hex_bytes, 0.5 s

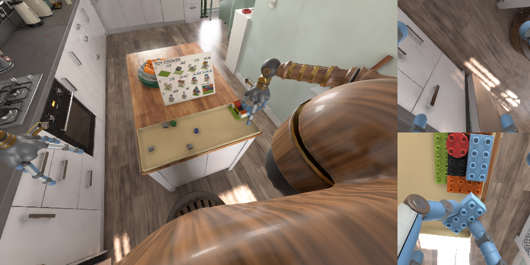R 335 651 580, 0 100 -1, 95 0 -30, 25, tips 0 -22 178, 118 0 176, 0 22 178, -119 0 176. L -684 602 217, 0 100 0, 91 0 42, 195, tips 0 110 179, 110 0 179, 0 -110 179, -110 0 179. Camera 765, 0 85 53, 100 0 0

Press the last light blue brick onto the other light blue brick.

AC269D76980180A158F2E80080080080080080080080080081380080B7FB8027FC800800800000800800800800800800800800800800800800
